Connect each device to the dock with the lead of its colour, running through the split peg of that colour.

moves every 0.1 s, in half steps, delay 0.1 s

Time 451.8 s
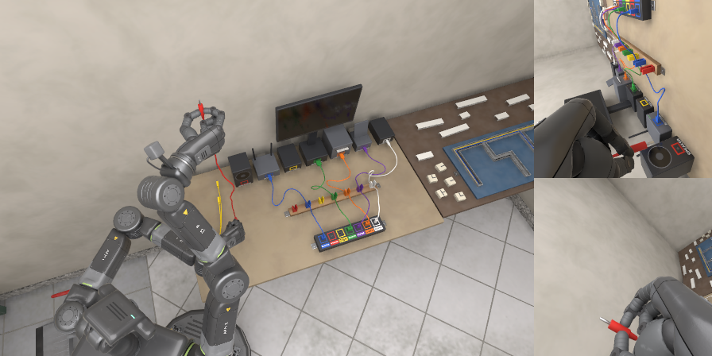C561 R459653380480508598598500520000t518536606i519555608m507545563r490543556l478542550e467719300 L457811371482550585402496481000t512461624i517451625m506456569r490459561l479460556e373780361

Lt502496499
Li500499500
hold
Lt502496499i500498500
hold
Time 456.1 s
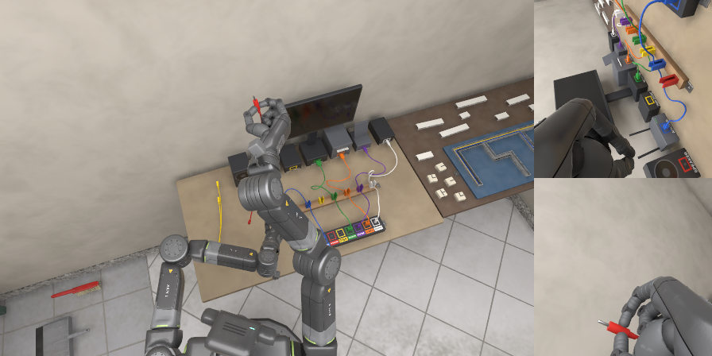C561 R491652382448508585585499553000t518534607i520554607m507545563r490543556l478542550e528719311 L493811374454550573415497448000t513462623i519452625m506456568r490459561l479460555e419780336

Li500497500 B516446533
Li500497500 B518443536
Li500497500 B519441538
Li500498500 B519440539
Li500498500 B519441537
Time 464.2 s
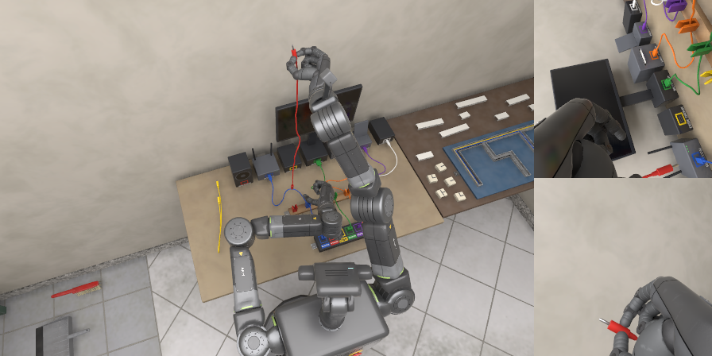C561 R512652420426509567567500574000t518535606i519555608m507545564r490542557l478541552e564716347 L533801401437553557433500426029t515484624i515423626m506456574r490460566l479461560e469773347

hold
hold
hold
hold
hold
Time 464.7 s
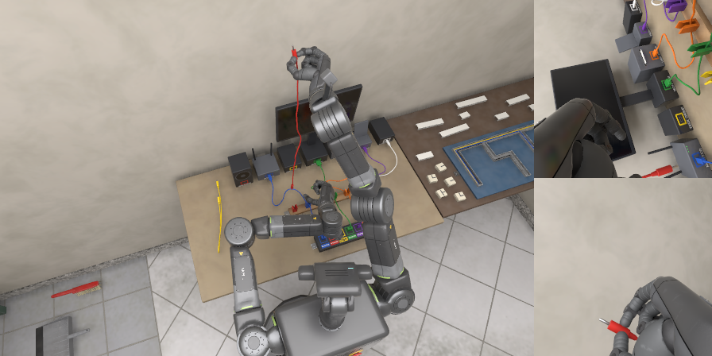C561 R512652420426509567567500574000t518535606i519555608m507545564r490542557l478541552e564716347 L533801401437553557433500426029t515484624i515423626m506456574r490460566l479461560e469773347

hold
hold
L479514509500500502500t500497500i500504500
L458530524501500504500t500496500i500505500
L441538538t500496500i500506500
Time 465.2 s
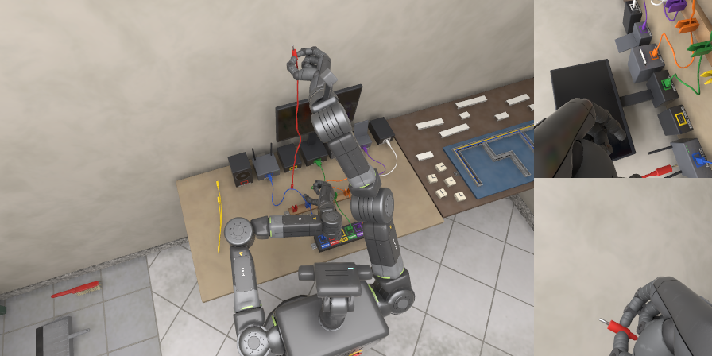C561 R512652420426509567567500574000t518535606i519555608m507545564r490542557l478541552e564716347 L531802401437553557433500426028t515483624i515424626m506456574r490460566l479461560e468774347

L436536543498500502500t500496500
L443528539t500496500
L458514532t500498500i500504499m500500499
L479504517t501493499i501509498m500500498r500500498l500500498
Lt500499500i500502500m499500500r500500499l501500500
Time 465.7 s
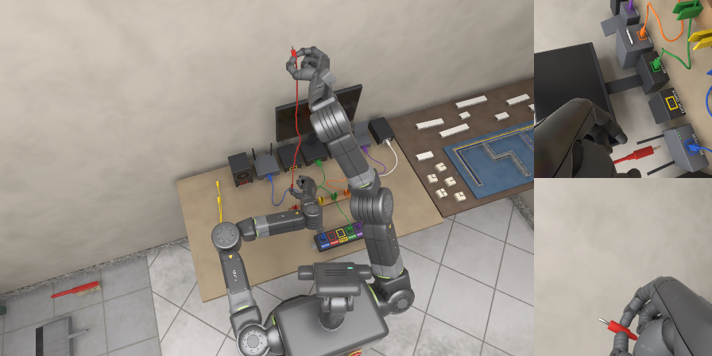C561 R511652420426509567567500574000t518535606i519555608m507545564r490542557l478541552e564716347 L517810412436552556433498426020t515478624i515430625m506456574r490460566l479461560e457779345

Li500497500m500500501r501500500l500500501
Li499495501r500500501l500500501
hold
hold
hold
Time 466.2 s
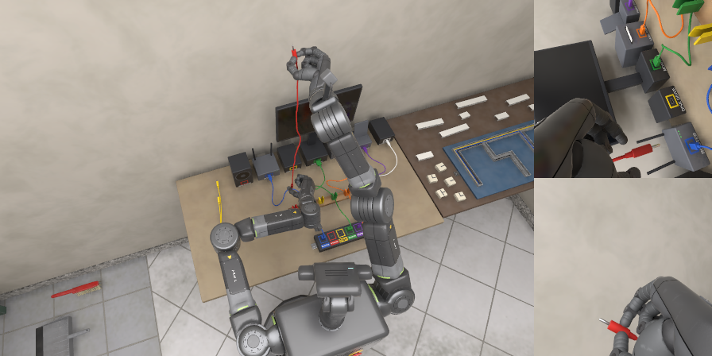C561 R512652420426509567567500574000t518535606i519555608m507545564r490542557l478541552e564716347 L516811413436552556433498426018t515476624i515430625m507457574r490460566l479461560e456779345

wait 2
L500498500502500502500t500495500i500505500e500492500
L498498502503500503500
Li500506500
Lt500496500i500506500
Lt500496500i501506500
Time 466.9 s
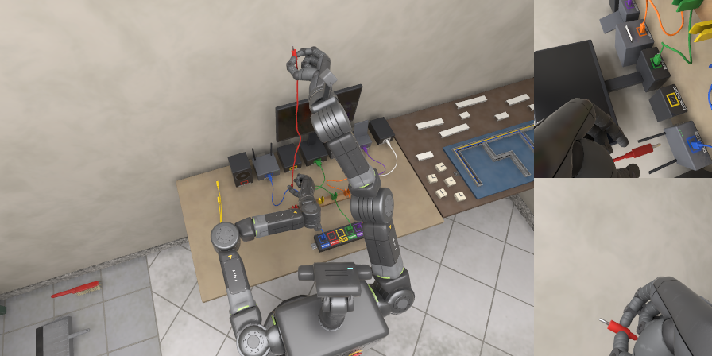C561 R512652420426509567567500574000t518535606i519555608m507545564r490542557l478541552e564716347 L516811413435550557433498426012t515472624i515434626m507457574r490460566l479461560e457778345

Li501506500
Lt500496500i501506500
Lt500496500i501506500
Lt500496500i501506500
Lt499496500i500506499
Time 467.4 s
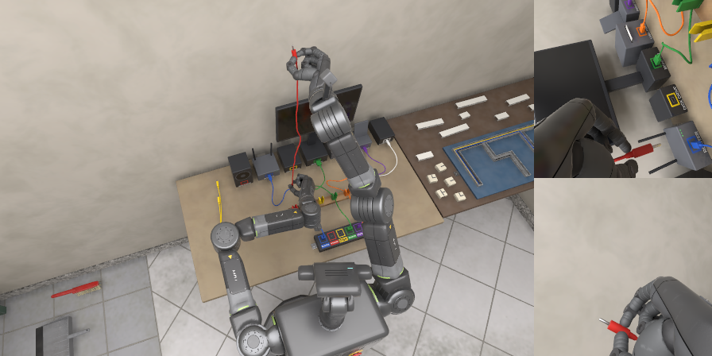C561 R512652420426509567567500574000t518535606i519555608m507545564r490542557l478541552e564716347 L516811413435550557433498426002t515466624i516444626m507457574r490460566l479461560e457778345

Lt500496500
Lt500497499i500504499
Lt501490497i502511497m500500498r500500498l500500498
Lt502485495i503516494m500500497r500500497l501500497
Lt502485495i503517494m500500497
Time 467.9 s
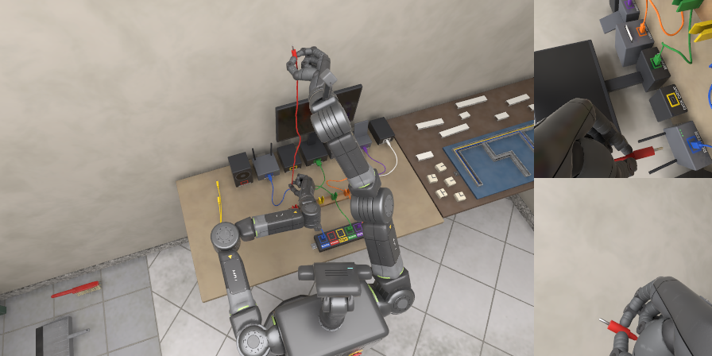C561 R512652420426509567567500574000t518535606i519555608m507545564r490542557l478541552e564716347 L516811413435550557433498426000t515464624i516447626m507456574r490460566l479461559e457778345

Lm500500497r500500497l501499497
Lm500500497r500500497
R500500498t500503499i501495497 L501498496t502483494i502516493m500500497l500500498
R499516504 L518502480502504498500i502517493m500500497r500500497l500500498
R497536513498500498500 L538508459503510495500
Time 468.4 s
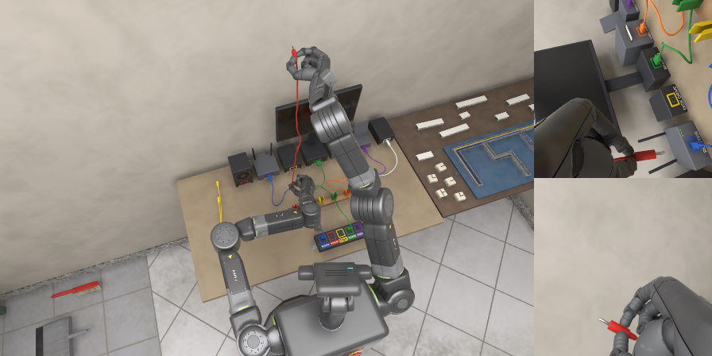C561 R512652420426509567567500574000t518535606i519555608m507545564r490542557l478541552e564717347 L516811413435550557433498426000t515464625i517449626m507456569r490460561l479460555e457778345

R497560523497500497500 L558514440503516493500m500500497r500499497l500499498
R494576528495500495500 L575518424504520491500
R493584532495500495500t500504499 L583520414504522491500t502482494m500500497r500499498l500499498e528520508
R492584530497500495500 L585522410504522491500e537534508
R492586530497500495500 L587522409504522489500e546576504
